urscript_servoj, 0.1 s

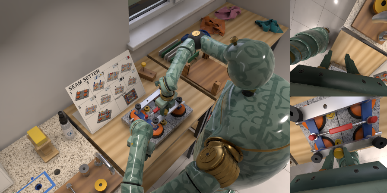R joints 92 26 -103 118 109 -95 139, 358 -69 151, 0 0 -100, -30 -96 0, 29. L joints 49 48 -57 130 112 -132 -151, 345 200 141, 0 0 -100, 100 2 0, 41. Torso joints 366. Base. Camera 114 613 1123, 30 -57 -77, -87 -49 2
servoj([1.5979, 0.4468, -1.7910, 2.0565, 1.8963, -1.6555, 2.4323]) # right
rq_move(187) # right
servoj([0.8502, 0.8296, -1.0004, 2.2682, 1.9512, -2.3072, -2.6300]) # left
rq_move(161) # left
set_torso([0.366])
set_base([0.000, 0.000, 0.0000])

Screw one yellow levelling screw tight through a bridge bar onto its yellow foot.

servoj([1.6351, 0.4394, -1.8316, 2.0541, 1.8944, -1.6039, 2.7626]) # right
rq_move(217) # right
servoj([0.8495, 0.8297, -0.9998, 2.2676, 1.9510, -2.3069, -2.6311]) # left
set_base([0.000, 0.000, -0.0002])
